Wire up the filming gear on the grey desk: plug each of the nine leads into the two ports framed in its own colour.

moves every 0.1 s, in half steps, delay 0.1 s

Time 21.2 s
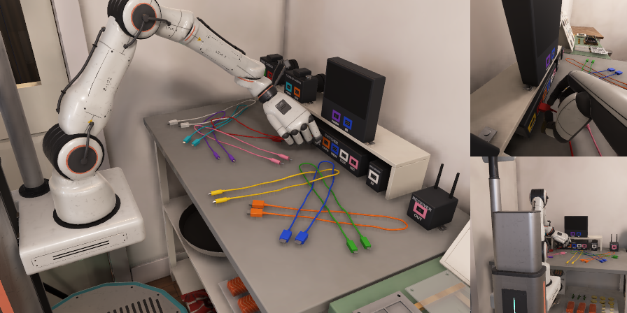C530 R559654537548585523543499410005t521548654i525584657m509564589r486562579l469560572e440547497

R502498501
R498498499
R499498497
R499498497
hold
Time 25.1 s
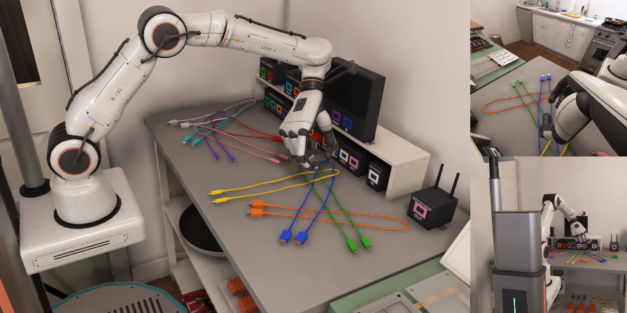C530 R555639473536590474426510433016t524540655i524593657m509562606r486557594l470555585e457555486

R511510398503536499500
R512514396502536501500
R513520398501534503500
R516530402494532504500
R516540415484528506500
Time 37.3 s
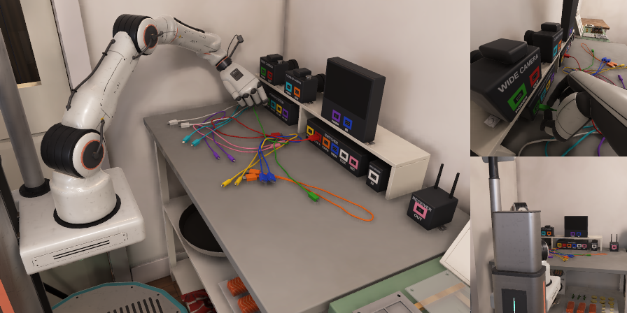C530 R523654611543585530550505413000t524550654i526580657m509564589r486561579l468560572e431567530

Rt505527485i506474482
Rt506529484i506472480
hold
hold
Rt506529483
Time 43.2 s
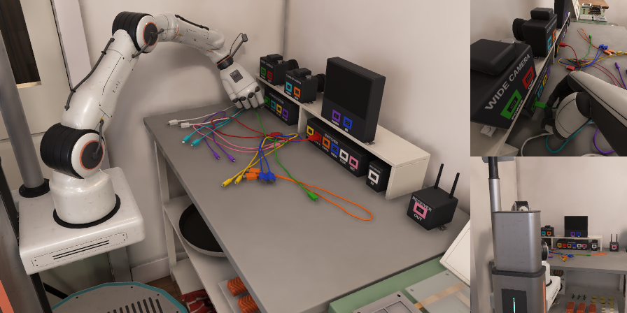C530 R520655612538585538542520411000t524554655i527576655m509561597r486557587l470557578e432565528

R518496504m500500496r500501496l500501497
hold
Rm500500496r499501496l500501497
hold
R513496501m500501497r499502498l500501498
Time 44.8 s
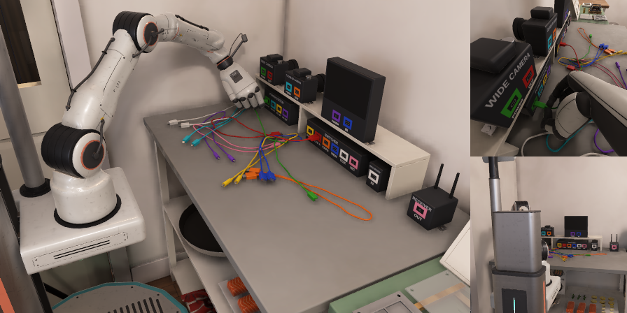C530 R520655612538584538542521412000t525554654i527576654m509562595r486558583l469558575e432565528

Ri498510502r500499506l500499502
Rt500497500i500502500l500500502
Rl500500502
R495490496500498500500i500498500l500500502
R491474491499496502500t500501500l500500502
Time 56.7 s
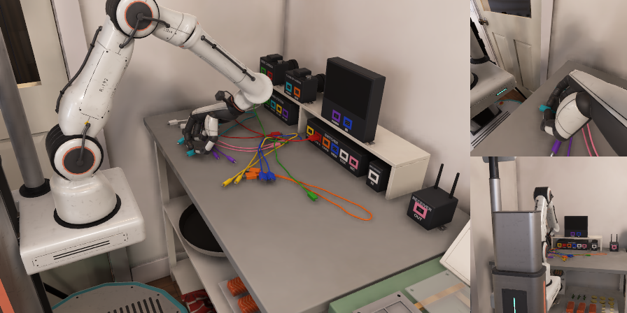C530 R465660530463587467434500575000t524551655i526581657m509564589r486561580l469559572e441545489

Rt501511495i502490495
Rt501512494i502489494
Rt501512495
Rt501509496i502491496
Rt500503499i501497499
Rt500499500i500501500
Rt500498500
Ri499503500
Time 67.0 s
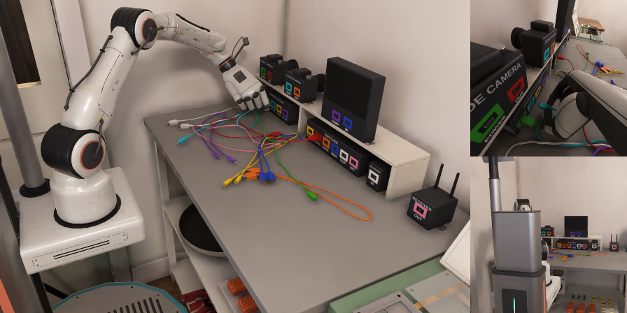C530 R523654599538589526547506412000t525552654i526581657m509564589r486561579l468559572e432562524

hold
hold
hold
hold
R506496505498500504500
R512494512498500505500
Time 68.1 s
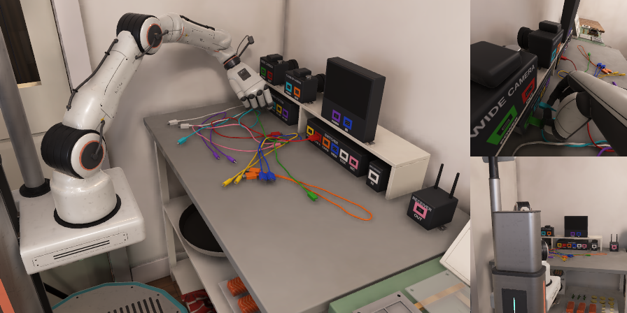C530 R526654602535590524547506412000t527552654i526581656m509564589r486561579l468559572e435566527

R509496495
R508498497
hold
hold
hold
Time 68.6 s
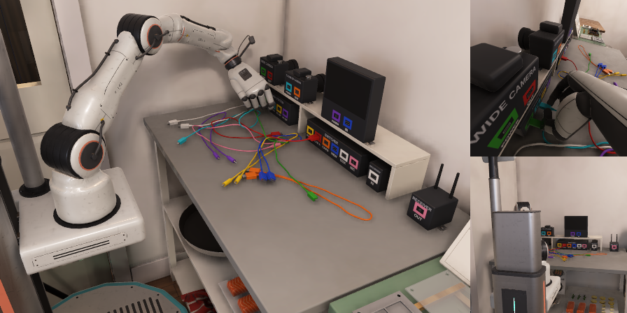C530 R527654602535590525547506412000t526552654i526581656m509564589r486561579l468559572e435566527

hold
hold
R502498501485500493500
R500498504473500488500
R499500506478500490500
R504498502t503529482i506471481
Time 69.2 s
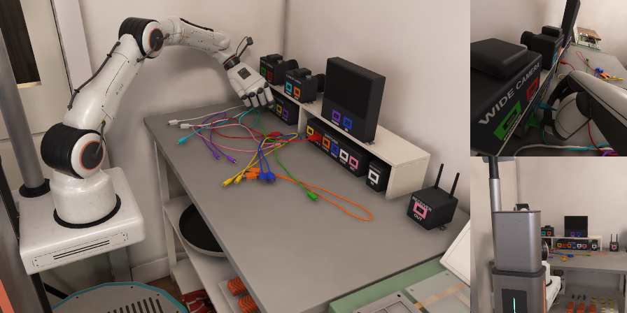C530 R527654602539591516547495412000t526552654i526581656m509564589r486561579l468559572e435571531

hold
hold
hold
R506500501504498500500
R509500500510494502500
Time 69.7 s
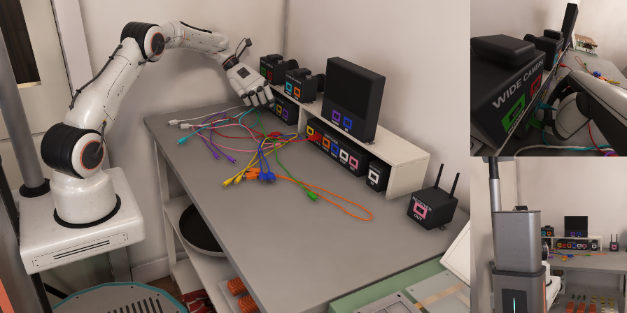C530 R528654602540591513547491412000t525553654i526581657m509564589r486561579l468559572e435573532

R510500498512492503500
R512498499510492502500
R510498502506496501500
R509498504
hold
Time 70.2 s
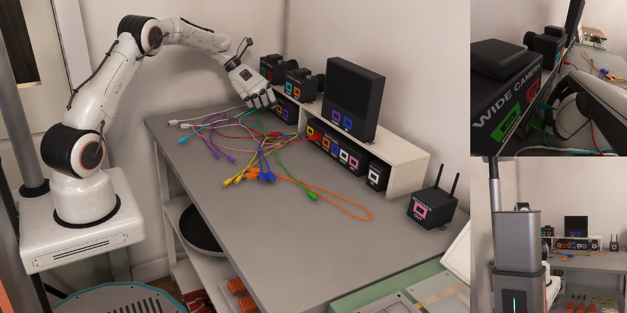C530 R529654602538590522551500414000t523553654i526582657m509564589r486561579l468559572e435567528

R506496505
hold
hold
R504496502
R503498499
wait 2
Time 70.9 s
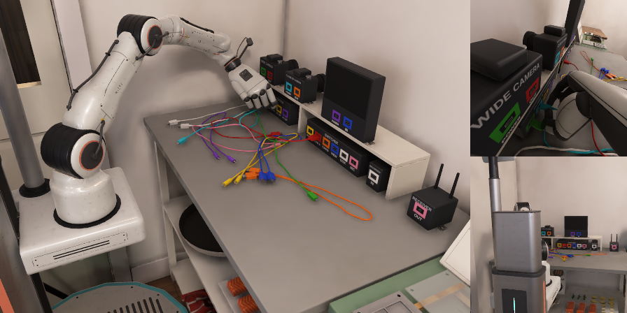C530 R529654602538590522551500414000t523553654i526582657m509564589r486561579l468559572e435567528

R502498501
Rt504518491i503481489
Rt501503499i501496499
Rt500499500i499500500
Rt499498500i496502500
Rt500498500i499502500
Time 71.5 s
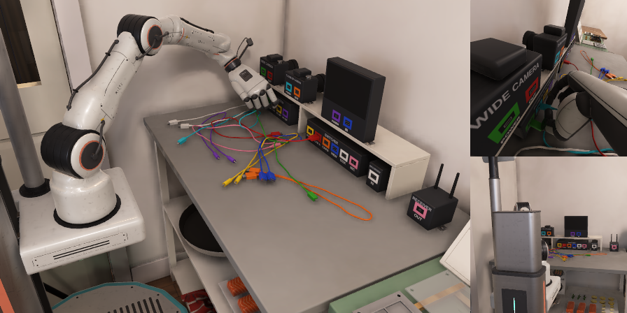C530 R529654602538590522551500414000t523552654i528582658m509564589r486561579l468559572e435567528

Rt501498500i499502499
Rt501497500
hold
R497498497
R494498495t501498501
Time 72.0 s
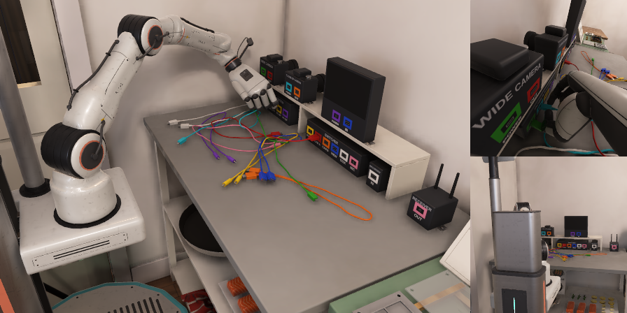C530 R529654602538590522551500414003t522550653i526585657m509564589r486561579l468559572e435567528

R490498493504502502500t501498501
R485500489516508503500
R484502486524514504500t500501500
R489504486526514505500m500499502r500499501l500499501
R493504490520510505500t500501500m500499508r500496504l501498505
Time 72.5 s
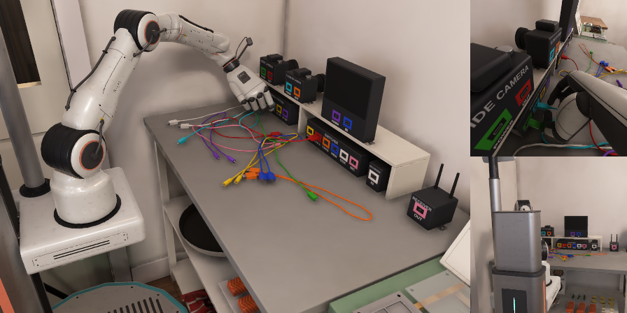C530 R526655601538588530546510412005t524548654i526585657m509564589r486561579l468559572e434563525

R497502492510506502500m500497511r500497509l501498504
Rm500498511r500497509l501498508
Rt501499500m500500508r500499504l501499505
Rm500500503r500500503l500500504
R499496497t501504500i500496500m499501504r500500505l501499504
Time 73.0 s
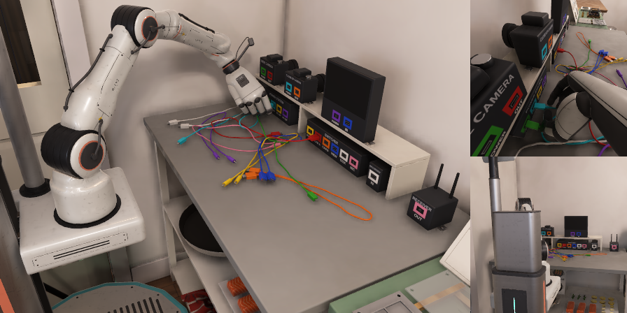C530 R526656600538585535541518411003t524549654i526585657m509561602r486557589l469556580e433560522

R499492497i500495500
R498490499i500495500
R498492499t500503501i501495500
Ri501495500
R499498502t500503500i501495500
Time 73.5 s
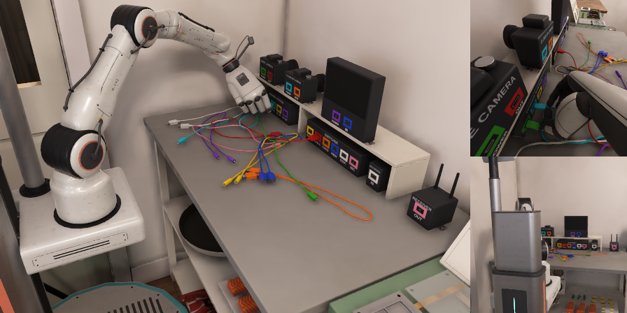C530 R526654600538585535542518411000t525553654i526581657m509562605r486557594l470555584e433560522

R500498504t501508496i501490495m500500499r500501499l500501499
R501498507t503520488i504479487m500500496r500500496l501501497
R504496506t504530481i506471479m500500495l501501496
R509498504t504531480m500500495r500500496
R514498502t504531480m500500495r500500496l501501496
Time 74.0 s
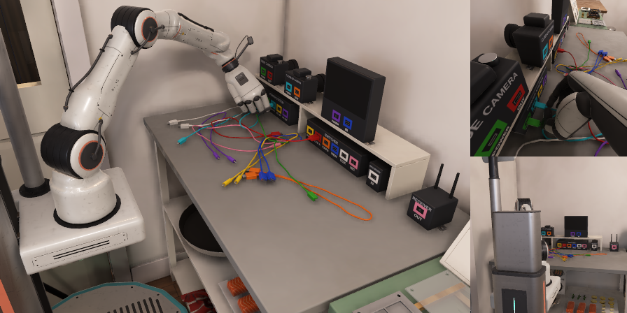C530 R525655602538586535541518411000t525554655i526576656m509562602r486557591l470556582e433561523

R516496503i506473481m500500496r500500496
R518496504m500500496r500501496l500501497
Rm500500496r500501496l500500497
hold
Rm500500496r499501496l500501497
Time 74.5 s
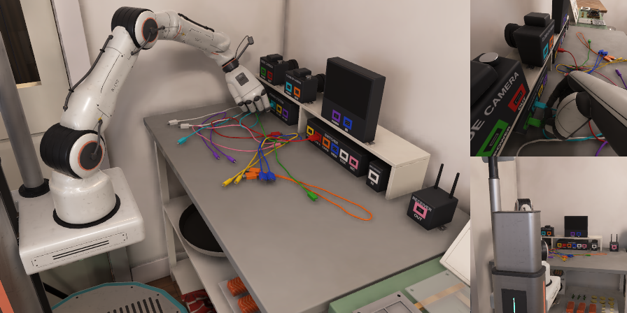C530 R525655602538585535541518411000t525554655i526577656m509562595r487557585l470557577e434561523

Rm500501496l500501497
R514496502
R508498501m500502498r500502498l500501498
R503498499
R499498497
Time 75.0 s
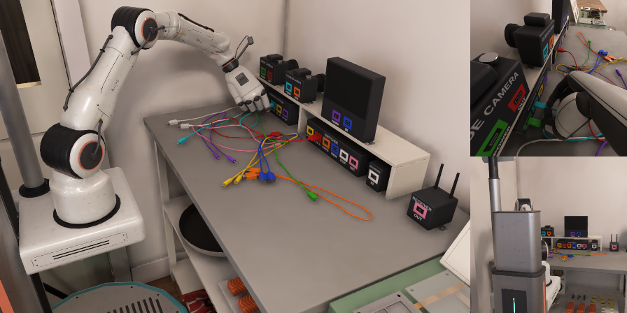C530 R525655602538585535542518411000t525554655i526577656m509563590r486559581l469558573e433561523

R497498497i506472481r499502499
R497498497
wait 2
Rt504530480i506474481l500500501
Rt502518489i503486490m500500503r500498503l501499504
Rt500499497i500503497m500499507r500497509l501498505
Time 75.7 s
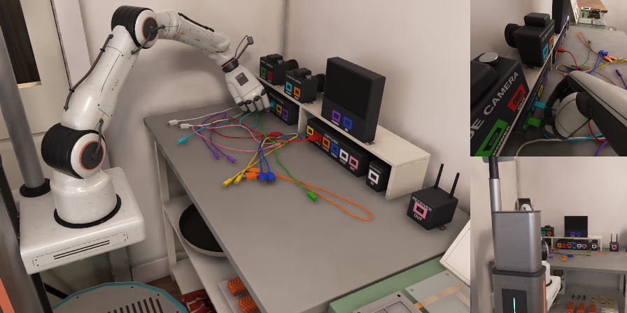C530 R525655602538585536542518411000t525554656i526576656m509564589r485561579l469559572e433560523

Rt499490500i498512500m500498514l501498507
Rt499488501i498514501m500498511r500499506
Rt499490500i498512502m500499508r500500503
Rt500497499i499504500m500500503r500500503l500500502
Ri500499500m500500502r500500503l500500502
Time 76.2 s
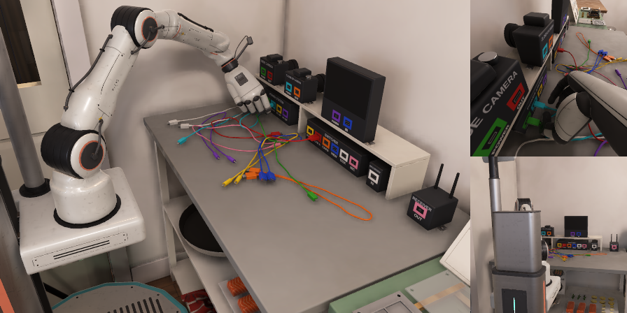C530 R525655602538585535542518411011t524543655i525591656m509562604r486558589l469557580e433561523

R497492497502498501500t500501500i500498500r500500503l500500502
R493478492501496503500r500500503l501500502
R485464484498490505500r500499502
R479460478496480509500l501499501
R479462473496470514500l501499501
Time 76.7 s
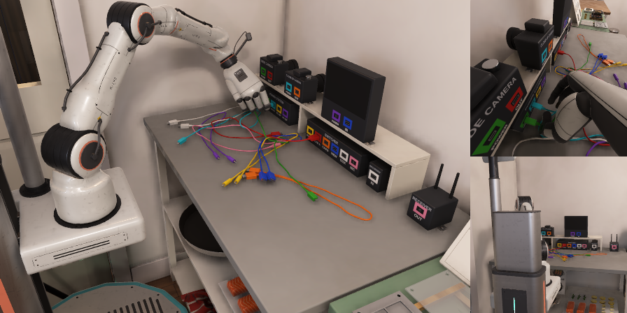C530 R522650600533587537546519413010t524544655i525589656m509561605r486557594l469557583e432557520

R485470471494460519500
R491478472493454521500l501499501
R493482471494450519500l500500501
R492482470496450518500
R493482468496450518500
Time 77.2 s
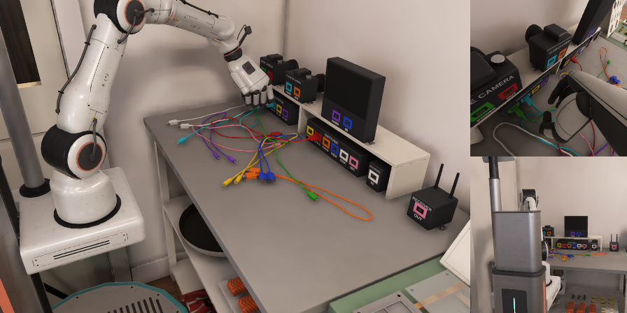C530 R517644593502592539573525437009t524544655i525589656m509561605r486557594l470555584e429547507

R493484466497450516500
R494488464498448514500
R493488462499448513500
R494488460499448513500
R492490459501448512500
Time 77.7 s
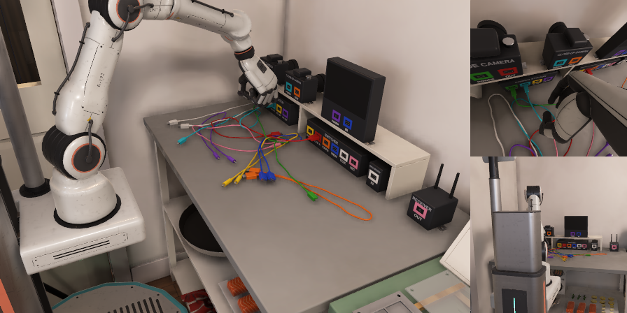C530 R514641584472591530590536477009t524544655i525589656m509561605r486557594l469556585e430543497

R492492459504448511500
R494492455504448511500
R495492454505448509500
R493494453505448509500
R491494452507448508500
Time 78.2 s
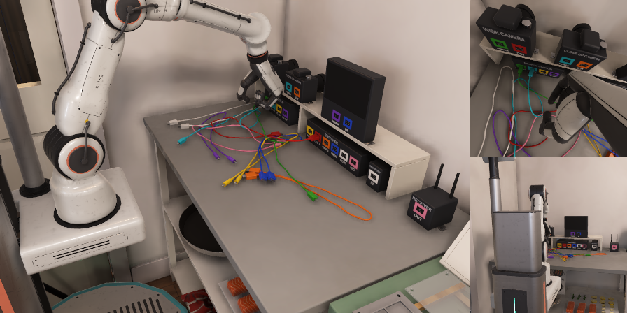C530 R511639572452587514587545522009t524544655i525589656m509561605r486557594l469556585e433542491

R492496450509448509500
R491498448509448509500
R491498448512448508500
R490500445512448508500
R489500442512448508500
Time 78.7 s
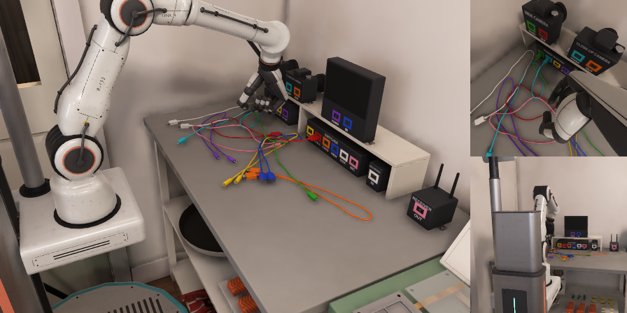C530 R508638558444583496562545564009t524544655i525589656m509561605r486557594l469556585e438543487

R489500442515450507500
R488502440515448507500
R488504435515448507500
R487504432515448507500
R487504432515450507500
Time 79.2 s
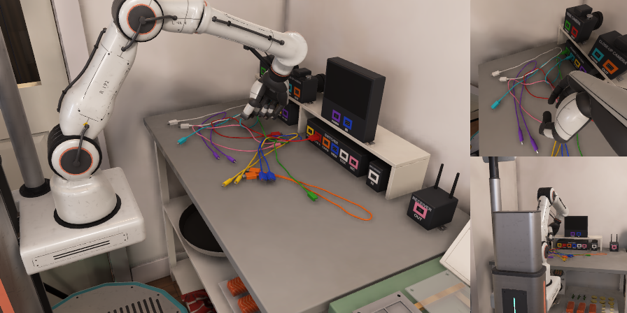C530 R505639541446582481522536591009t524544655i525589656m509561605r486557594l469556585e444545484

R486506430515448507500
R485508425516448507500
R484512423516448507500
R484514423515450507500
R483516420515450507500
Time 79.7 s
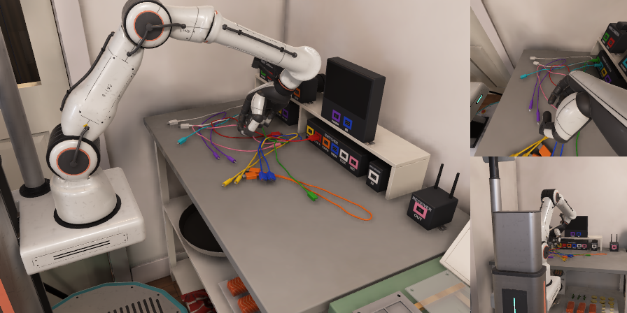C530 R502641521455585471475519595009t524544655i525589656m509561605r486557594l469556585e450548481

R483520420514450508500
R483526420514450508500
R483536417513454510500
R482544424509464509500
R485546445501480507500
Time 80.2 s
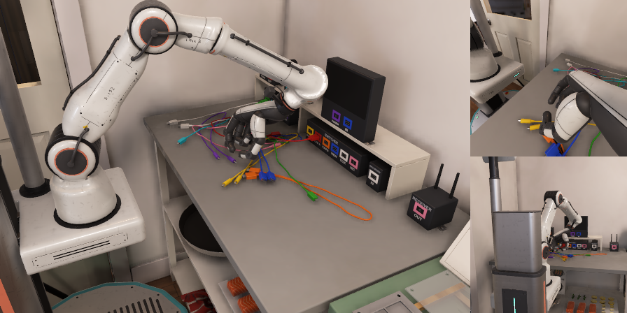C530 R498649500464588468437502577009t524544655i525589656m509561605r486557594l469556585e454550478

R488538468498490504500
R494520484
R496504494
hold
hold
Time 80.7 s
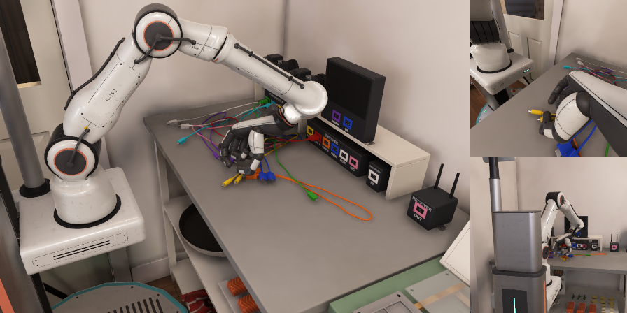C530 R497655494464587466432500573009t524544655i525589656m509561605r486557594l469556585e456552477

R483508475
R467518452500496500500t501506498i501494498m500500499r500500498l501500499
R464522449500496500500t500502500i500498500m500501500r500501500l501500500
R474520464t501506498i501494498m500500499r500500499l501500499
R484518477t501514494i502487494m500500496r500501496l500501497
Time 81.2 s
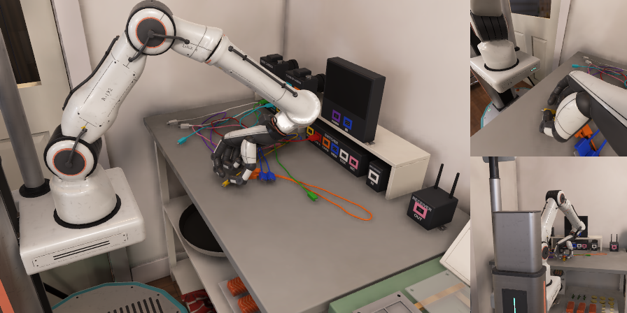C530 R491659485465587465430500572005t525548654i525586656m509562605r486557593l470556584e454550474

R492516490t499500500i500499500m500500501r500500501l500500501
R501508503t499495503i499504503
R508506512500498500500t499493504i499507504r500500503l500499502
R511502518i499503502
R511500518t500499500i500501500
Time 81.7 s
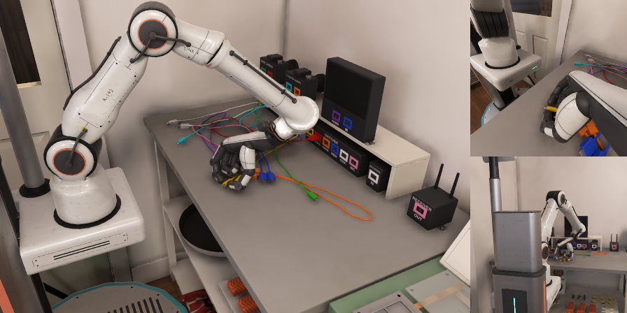C530 R491662485464587465430500571005t524547655i525586657m509562605r486557594l469556585e455551474

R509502515
R506506511t500501500l501500500
hold
R499504502500500500500
Rt497500500
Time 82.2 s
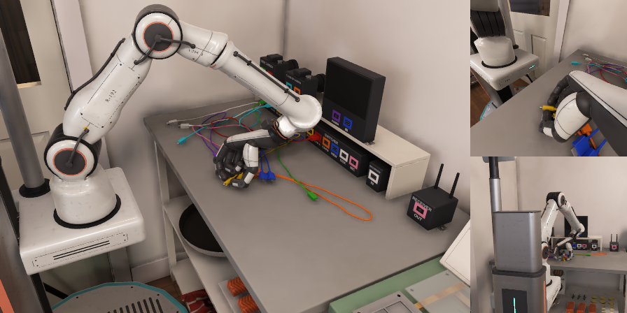C530 R493662488465587465430500571005t526547654i526586656m509562605r486557594l470555585e457552476

Ri499501501
R500504500
R503502503t497500501
R506500507i499501502
R504502506t497500501
hold
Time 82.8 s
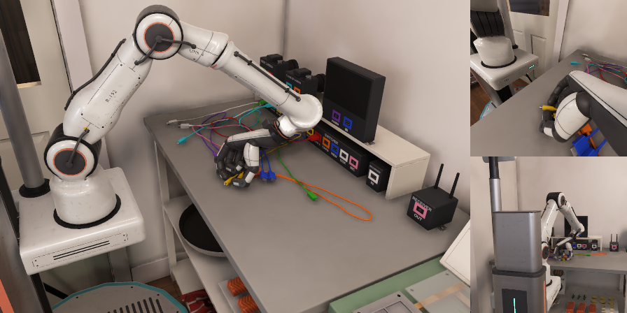C530 R494662489465587465430500571004t525548654i525586656m509562605r486557594l470555585e457553476

R498504499t497500500
hold
Ri499502501
Rt497499501
Rt498502501i500498501
Rt500504500i501495500
hold
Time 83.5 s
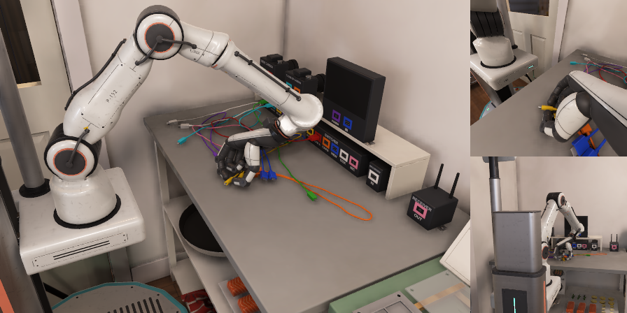C530 R494662489465587465430500571003t524548655i525585657m509562605r486557594l470555585e457553476

R498506499t500504500i501495500
Rt499503500i500495500
Rt499498500i499500500
Rt499503498i500496498m500500498r500500498l500500499
Rt500509496i502492496m500499495r500500496l501500496
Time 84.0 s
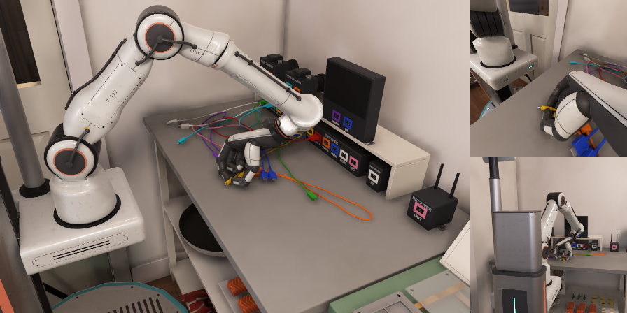C530 R494662490465587465430500571000t526551654i526580656m509562605r486557594l470555585e457553476

Rt500512495i502489494r500500496
Ri502490495m500500495r500500496l501501496
Rm500500495r500500496l501501496
Rr500500496
Rm500500496r500501496l500501497
